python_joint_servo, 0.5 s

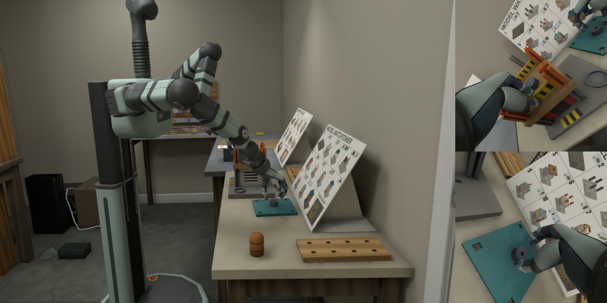R joints 100 31 44 88 17 8 -61, 577 -141 847, -1 1 -100, 87 50 0, 42, tips 13 12 105, 20 67 106, 5 66 105, -8 34 55. L joints 131 -12 45 135 62 26 60, 405 79 943, 11 2 -99, -97 -20 -11, 0, tips 13 -33 105, 13 -47 106, 6 -37 59, -8 -35 52. Torso joints 764. Base. Camera 663 -1297 1267, -20 95 -22, 98 20 -4
right.servo_j([1.744, 0.533, 0.774, 1.544, 0.290, 0.140, -1.069])
right.gripper.move(0.042)
right.move_thumb(0.013, 0.012, 0.105)
right.move_index(0.020, 0.067, 0.106)
right.move_middle(0.005, 0.066, 0.105)
right.move_ring(-0.008, 0.034, 0.055)
left.servo_j([2.281, -0.214, 0.785, 2.360, 1.088, 0.448, 1.047])
left.gripper.move(0.000)
left.move_thumb(0.013, -0.033, 0.105)
left.move_index(0.013, -0.047, 0.106)
left.move_middle(0.006, -0.037, 0.059)
left.move_ring(-0.008, -0.035, 0.052)
torso.move(0.764)
base.move(0.000, 0.000, 0.000)

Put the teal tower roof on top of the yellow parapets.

right.servo_j([1.694, 0.517, 0.761, 1.514, 0.255, 0.180, -1.070])
left.servo_j([2.281, -0.214, 0.785, 2.361, 1.087, 0.448, 1.047])
left.move_thumb(0.014, -0.042, 0.102)
left.move_index(0.015, -0.037, 0.103)
left.move_middle(0.006, -0.037, 0.055)
left.move_ring(-0.008, -0.035, 0.049)
